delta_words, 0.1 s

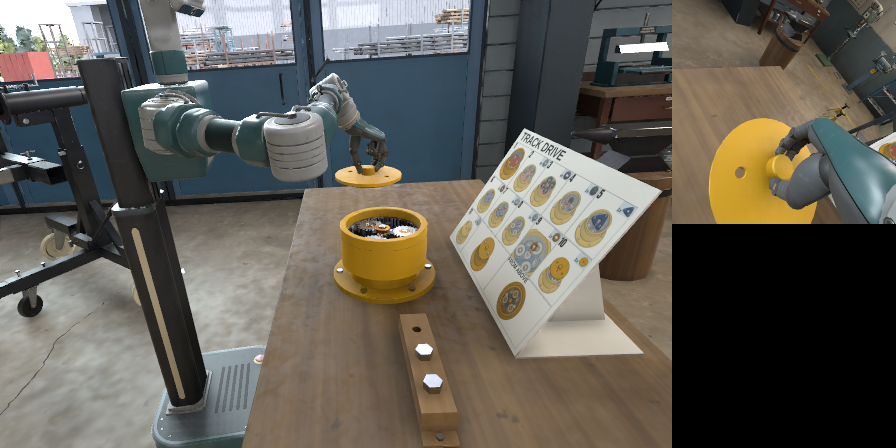R 65 293 1032, -1 100 0, 89 1 45, 28, tips 15 26 124, 24 68 125, 6 69 125, -10 43 56, -22 42 51. Base. Camera 453, -2 40 92, 100 6 0

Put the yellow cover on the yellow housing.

R right 1 up 13 near 44 cw 10 close 15t505542480i497478492m499478490r500500500l500500500
